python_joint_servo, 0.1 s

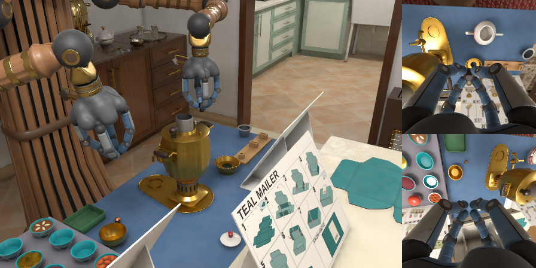R joints 64 71 -77 107 87 -98 -3, 642 -316 1040, 0 26 -97, 72 67 18, 13, tips 0 -16 179, 17 0 179, 0 17 179, -16 0 179. L joints 50 83 -95 120 81 -89 27, 581 180 979, 0 1 -100, -73 68 1, 21, tips 0 20 178, 20 0 178, 0 -21 178, -21 0 178. Torso joints 357. Base. Camera 1306 -900 1504, -50 74 -45, 83 55 -2
right.servo_j([1.117, 1.237, -1.340, 1.874, 1.512, -1.708, -0.052])
right.gripper.move(0.013)
right.move_thumb(0.000, -0.016, 0.179)
right.move_index(0.017, 0.000, 0.179)
right.move_middle(0.000, 0.017, 0.179)
right.move_ring(-0.016, 0.000, 0.179)
left.servo_j([0.869, 1.446, -1.664, 2.086, 1.412, -1.557, 0.471])
left.gripper.move(0.021)
left.move_thumb(0.000, 0.020, 0.178)
left.move_index(0.020, 0.000, 0.178)
left.move_middle(0.000, -0.021, 0.178)
left.move_ring(-0.021, 0.000, 0.178)
torso.move(0.357)
base.move(0.000, 0.000, 0.000)

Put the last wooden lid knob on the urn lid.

right.servo_j([1.118, 1.236, -1.339, 1.875, 1.512, -1.708, -0.052])
right.move_thumb(0.000, -0.016, 0.180)
right.move_middle(0.000, 0.016, 0.179)
left.servo_j([0.753, 1.465, -1.618, 2.017, 1.446, -1.574, 0.544])
left.gripper.move(0.006)
left.move_thumb(0.000, 0.008, 0.172)
left.move_index(0.004, -0.001, 0.169)
left.move_middle(-0.001, -0.004, 0.169)
left.move_ring(-0.004, 0.000, 0.169)
